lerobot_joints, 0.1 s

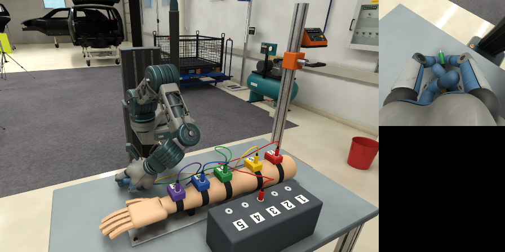R joints 38 -43 50 94 61 64 -127, 447 -244 7, -57 -43 -70, -3 86 -51, 0, tips 0 -16 157, 19 0 159, 0 -16 128, 24 0 97. Torso joints 535. Base. Camera 1150 -339 552, -81 40 -42, 44 90 1
{"j1.pos": 37.7, "j2.pos": -42.7, "j3.pos": 50.0, "j4.pos": 93.7, "j5.pos": 61.4, "j6.pos": 64.4, "j7.pos": -127.4, "grip.pos": 0, "thumb_x.pos": 0.0, "thumb_y.pos": -16.0, "thumb_z.pos": 157.4, "index_x.pos": 19.2, "index_y.pos": 0.0, "index_z.pos": 159.2, "middle_x.pos": 0.0, "middle_y.pos": -15.7, "middle_z.pos": 128.4, "ring_x.pos": 23.6, "ring_y.pos": 0.0, "ring_z.pos": 97.4, "t1.pos": 535.2, "forward.pos": 0.0, "left.pos": 0.0, "turn_left.pos": 0.0}

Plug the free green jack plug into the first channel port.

{"j1.pos": 38.0, "j2.pos": -42.8, "j3.pos": 49.4, "j4.pos": 94.1, "j5.pos": 60.9, "j6.pos": 64.5, "j7.pos": -127.2, "grip.pos": 0, "thumb_x.pos": 0.0, "thumb_y.pos": 2.9, "thumb_z.pos": 147.7, "index_x.pos": 3.0, "index_y.pos": 0.0, "index_z.pos": 151.8, "middle_x.pos": 0.0, "middle_y.pos": -17.9, "middle_z.pos": 126.6, "ring_x.pos": 23.5, "ring_y.pos": 0.0, "ring_z.pos": 99.4, "t1.pos": 534.9, "forward.pos": 0.0, "left.pos": 0.0, "turn_left.pos": 0.0}
